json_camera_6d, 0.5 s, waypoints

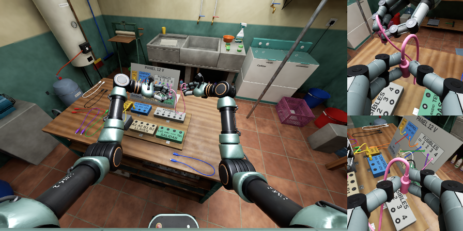R 67 -149 704, -63 -21 75, 68 -62 40, 5, tips 0 -13 145, 12 9 146, -12 11 147. L -25 -108 667, 90 15 40, 11 82 -56, 5, tips 0 12 145, 12 -10 146, -12 -11 147. Base. Head 0 48. Camera 746, 0 -67 -74
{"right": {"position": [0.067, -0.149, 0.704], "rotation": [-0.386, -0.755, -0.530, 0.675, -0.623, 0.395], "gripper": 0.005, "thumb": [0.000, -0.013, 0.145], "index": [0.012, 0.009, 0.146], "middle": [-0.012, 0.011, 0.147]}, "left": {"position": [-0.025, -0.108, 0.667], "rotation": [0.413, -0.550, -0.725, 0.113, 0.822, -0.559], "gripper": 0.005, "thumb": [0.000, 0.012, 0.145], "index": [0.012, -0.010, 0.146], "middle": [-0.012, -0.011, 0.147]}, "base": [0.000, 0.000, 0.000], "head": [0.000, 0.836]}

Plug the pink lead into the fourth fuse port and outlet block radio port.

{"right": {"position": [0.064, -0.145, 0.710], "rotation": [-0.388, -0.755, -0.529, 0.675, -0.624, 0.394], "gripper": 0.000, "thumb": [0.000, 0.005, 0.136], "index": [0.012, -0.005, 0.140], "middle": [-0.012, -0.004, 0.140]}, "left": {"position": [-0.027, -0.106, 0.671], "rotation": [0.412, -0.551, -0.726, 0.113, 0.821, -0.559], "gripper": 0.000, "thumb": [0.000, -0.005, 0.137], "index": [0.012, 0.004, 0.140], "middle": [-0.012, 0.004, 0.140]}, "base": [0.000, 0.000, 0.000], "head": [0.000, 0.837]}
